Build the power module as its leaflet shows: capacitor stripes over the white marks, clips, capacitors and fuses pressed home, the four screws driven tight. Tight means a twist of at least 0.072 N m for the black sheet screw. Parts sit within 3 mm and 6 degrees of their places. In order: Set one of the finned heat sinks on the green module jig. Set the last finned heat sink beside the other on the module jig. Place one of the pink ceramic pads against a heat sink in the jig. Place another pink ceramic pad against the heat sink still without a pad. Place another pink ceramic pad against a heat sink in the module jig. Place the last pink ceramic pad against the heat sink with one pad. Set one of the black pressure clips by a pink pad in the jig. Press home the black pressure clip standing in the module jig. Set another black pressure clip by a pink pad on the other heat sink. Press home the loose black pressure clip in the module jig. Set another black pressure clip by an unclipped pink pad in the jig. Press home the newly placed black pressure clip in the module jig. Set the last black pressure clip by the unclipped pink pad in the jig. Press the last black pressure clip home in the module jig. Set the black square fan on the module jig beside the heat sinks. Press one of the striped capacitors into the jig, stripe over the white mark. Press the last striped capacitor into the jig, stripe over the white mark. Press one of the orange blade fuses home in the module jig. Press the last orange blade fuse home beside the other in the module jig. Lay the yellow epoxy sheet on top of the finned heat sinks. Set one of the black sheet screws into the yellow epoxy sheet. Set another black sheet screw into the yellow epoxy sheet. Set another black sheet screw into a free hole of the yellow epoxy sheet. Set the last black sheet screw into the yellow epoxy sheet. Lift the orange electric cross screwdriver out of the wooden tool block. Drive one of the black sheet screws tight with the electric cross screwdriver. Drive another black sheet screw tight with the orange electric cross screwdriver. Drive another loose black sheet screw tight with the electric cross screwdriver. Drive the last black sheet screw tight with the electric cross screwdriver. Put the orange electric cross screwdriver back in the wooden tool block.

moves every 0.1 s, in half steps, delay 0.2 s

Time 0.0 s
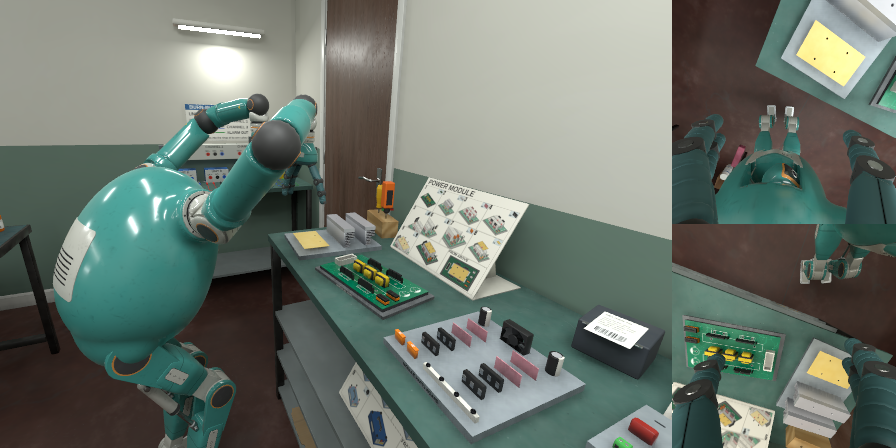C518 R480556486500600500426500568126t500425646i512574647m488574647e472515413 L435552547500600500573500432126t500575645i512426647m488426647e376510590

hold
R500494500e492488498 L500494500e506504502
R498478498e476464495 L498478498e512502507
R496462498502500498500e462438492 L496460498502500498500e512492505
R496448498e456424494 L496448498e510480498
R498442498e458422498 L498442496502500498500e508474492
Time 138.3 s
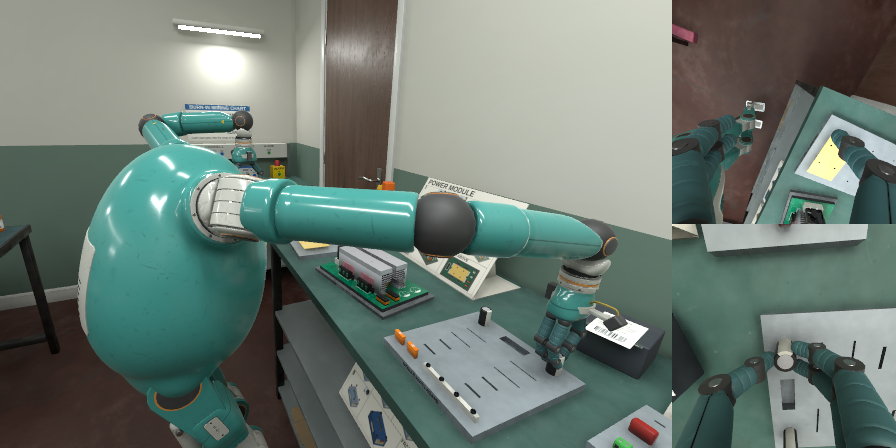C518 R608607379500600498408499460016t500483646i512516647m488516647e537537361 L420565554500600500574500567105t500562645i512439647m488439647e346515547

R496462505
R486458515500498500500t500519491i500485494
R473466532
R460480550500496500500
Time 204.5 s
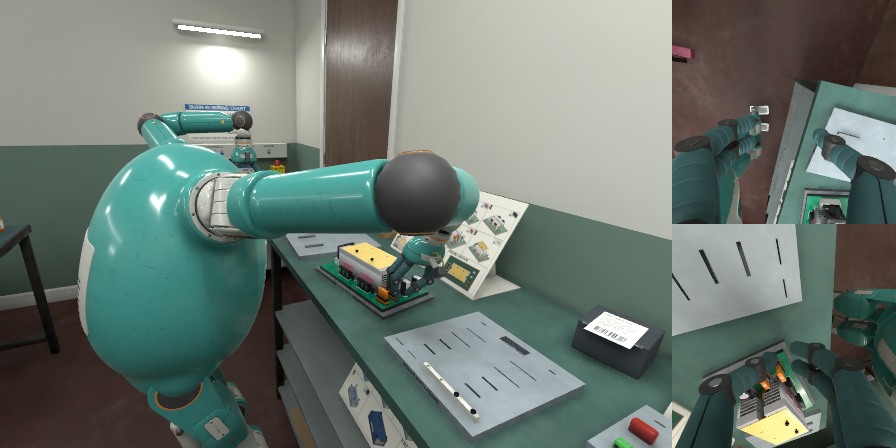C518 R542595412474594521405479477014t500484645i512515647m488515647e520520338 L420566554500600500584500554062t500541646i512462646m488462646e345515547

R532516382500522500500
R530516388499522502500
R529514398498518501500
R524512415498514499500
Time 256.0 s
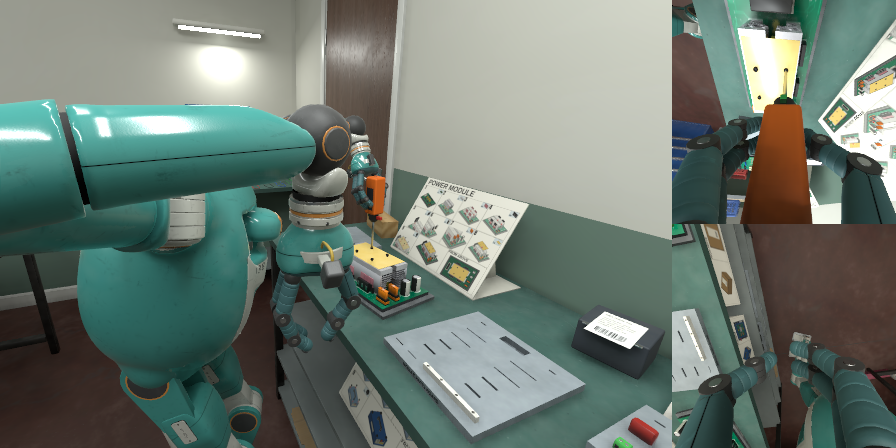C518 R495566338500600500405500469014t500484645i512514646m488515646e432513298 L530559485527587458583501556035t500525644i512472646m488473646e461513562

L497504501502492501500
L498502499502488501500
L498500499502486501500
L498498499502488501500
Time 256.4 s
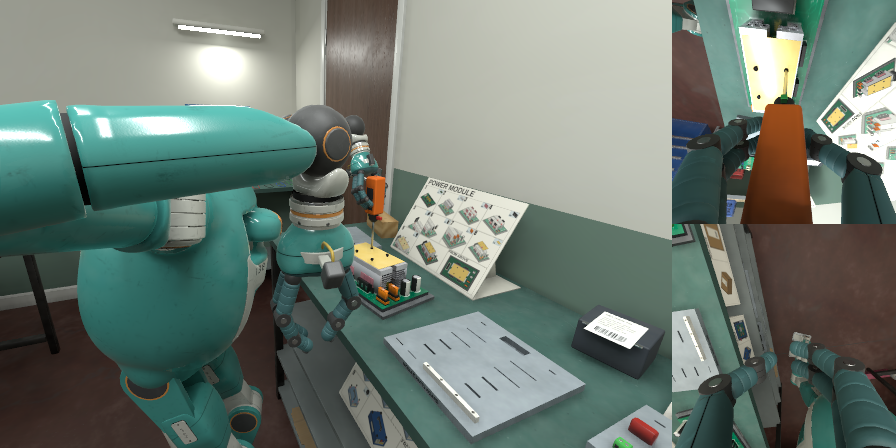C518 R495566338500600500405500469014t500484645i512514646m488515646e432513298 L530559485529587460581501559036t500525644i512472646m488473646e460513562

L500496500500490500500
L500496500500492500500
L500496500500494500500
L500496500500496500500
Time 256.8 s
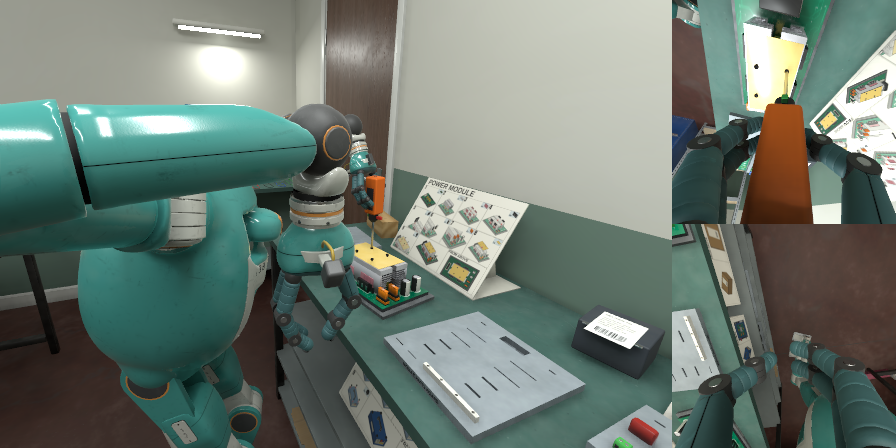C518 R495566338500600500405500469014t500484645i512514646m488515646e432513298 L530559485532587463575501567036t500525644i512473646m488473646e460512562

L500496500500496500500
hold
hold
hold
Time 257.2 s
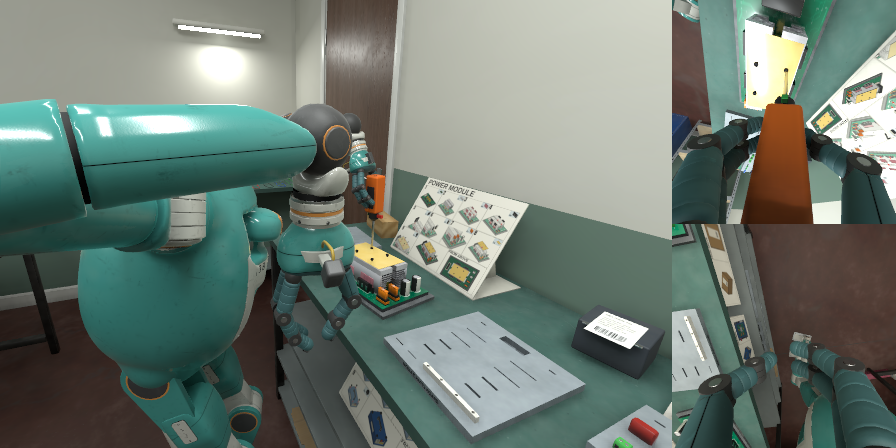C518 R495565338500600500405500469014t500484645i512514646m488515646e432513298 L530558485534587464572501570036t500525644i512473646m488473646e460512561

L497490498500502500500
L491484495
L485488491500506500500
L479496485500512500500
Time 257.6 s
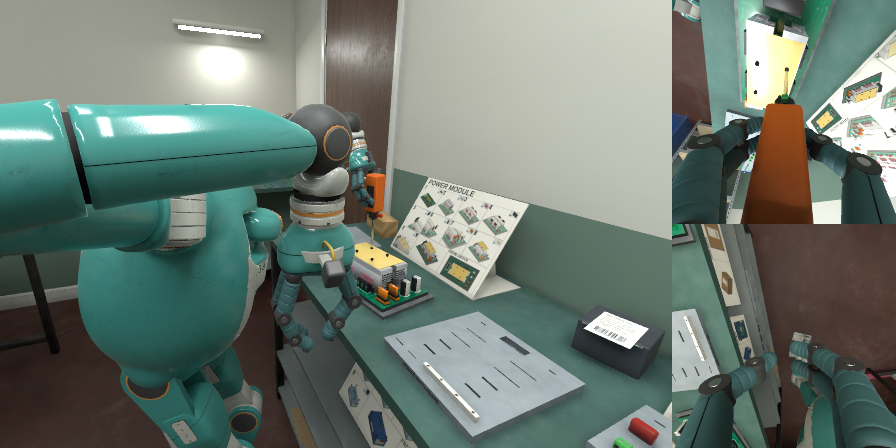C518 R495566338500600500405500469014t500484645i512514646m488515646e432513298 L529557485534587464572501569036t500525644i512473646m488473646e460511561

L469498478500516500500
L462500474499518502500
L462500474499520502500
L469500478500516500500
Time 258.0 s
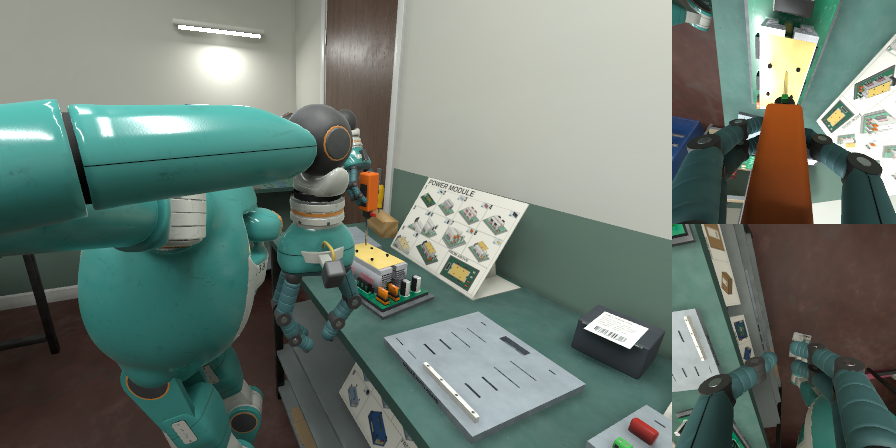C518 R495566338500600500405500469014t500484645i512514646m488515646e432513298 L523556480530587461578500562036t500525644i512473646m488473646e459511562

L481500488500510500500
hold
hold
hold
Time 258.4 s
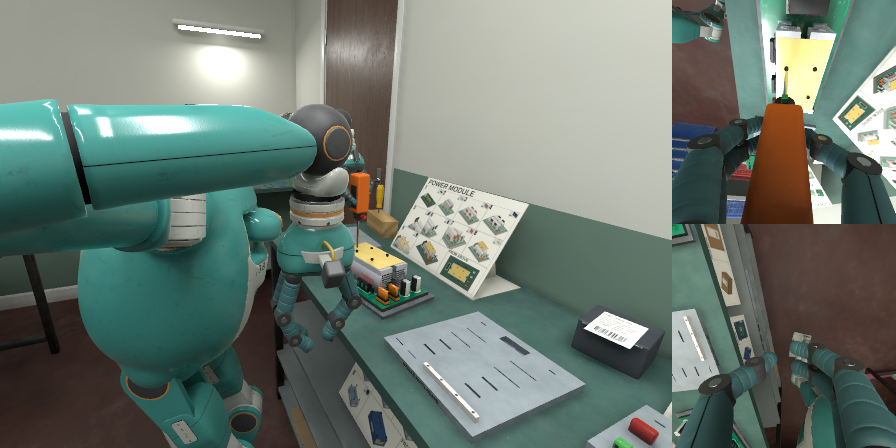C518 R495566338500600500405500469014t500484645i512514646m488515646e432513298 L518556477526587458584501554036t500525644i512473646m488473646e459511562

L502506501499500502500
L502512501
L502514501499500502500
L500512500
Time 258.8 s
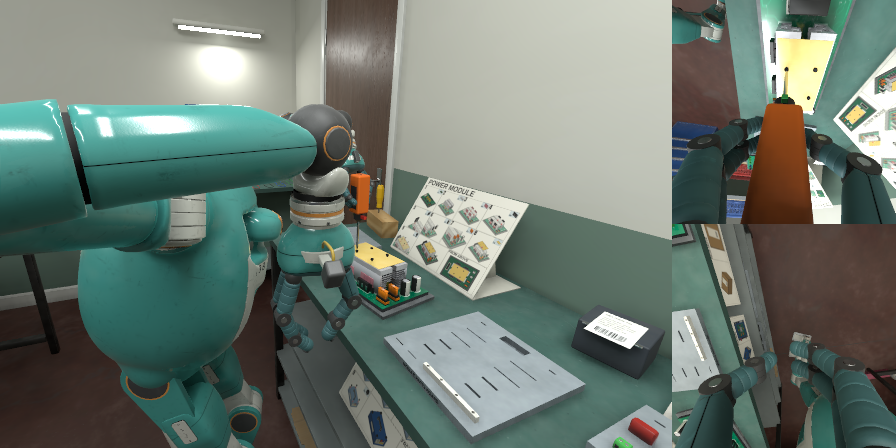C518 R495566338500600500405500469014t500484645i512514646m488515646e432513298 L518557477525587458584501554036t500525644i512473646m488473646e459511562

L499512502
L499518502
L499520502
L499522502
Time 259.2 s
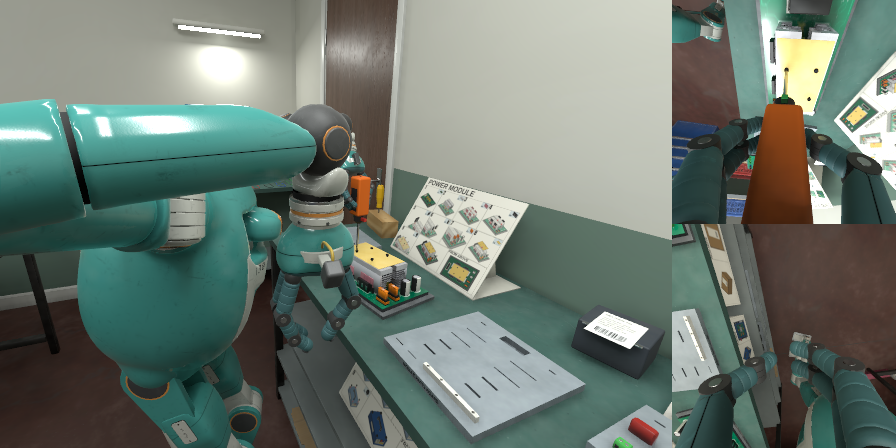C518 R495566338500600500405500469014t500484645i512514646m488515646e432513298 L518558477525587457584502554036t500525644i512473646m488473646e459512562

hold
L498522503
hold
L499522502
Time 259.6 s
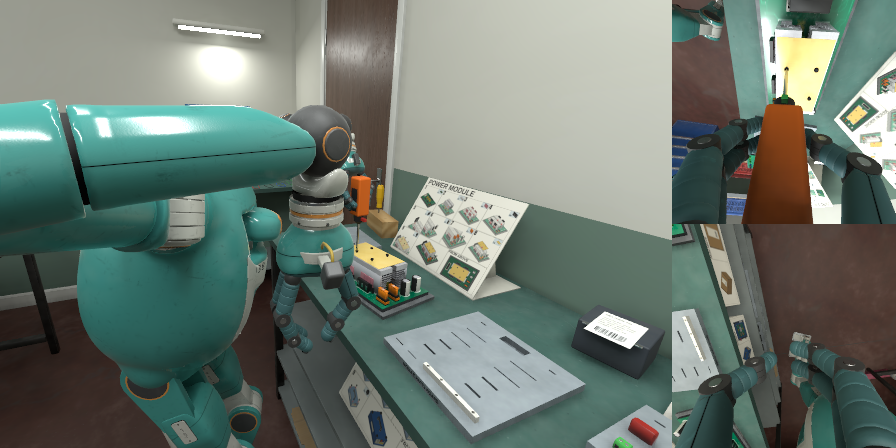C518 R495566338500600500405500469014t500484645i512514646m488515646e432513298 L518558477526586457584502554035t500525644i512473646m488473646e459512562

L499522502
hold
hold
hold
